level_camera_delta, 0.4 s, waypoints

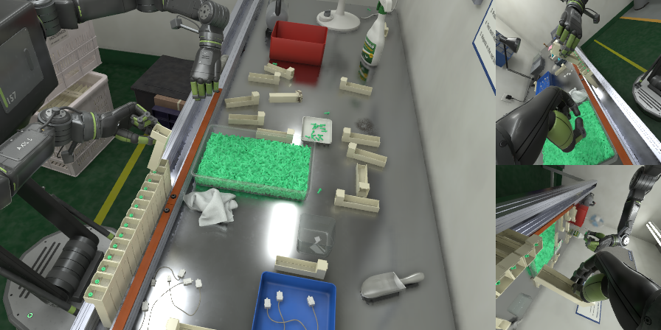R -182 634 739, 92 36 -17, 18 0 98, 0, tips 14 40 124, 23 52 125, 6 53 125, -10 43 56, -22 42 51. L -101 670 961, 0 100 -1, 18 0 98, 0, tips 18 -36 106, 19 -54 108, 7 -43 67, -10 -41 59, -21 -40 54. Base. Camera 870, 3 69 72, 100 -4 0

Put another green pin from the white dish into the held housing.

R495520593492501464500t500511496i499494497m500495498r500500500l501500501 L505560482t500498499i500503499m500500500r500500500l500500500
